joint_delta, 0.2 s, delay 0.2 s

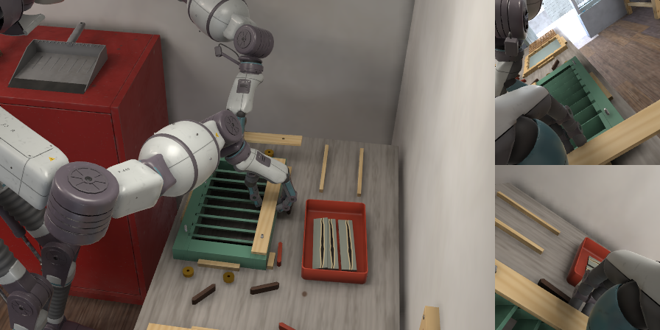R joints 95 25 -99 98 35 -69 84, 735 61 49, 1 1 -100, 100 8 1, 34, tips 22 32 153, 34 87 154, 9 87 154. L joints 79 65 -73 105 105 -59 -58, 605 266 94, 0 1 -100, -7 100 1, 31, tips 21 -32 153, 33 -84 154, 9 -84 155. Torso joints 496. Base. Camera 986 -1156 1167, -19 76 -63, 97 24 -1

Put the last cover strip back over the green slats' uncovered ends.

R514505500513514493499508t500496500i500505500m500505500 L497505496523469533566485t500487497i499506498m499507498
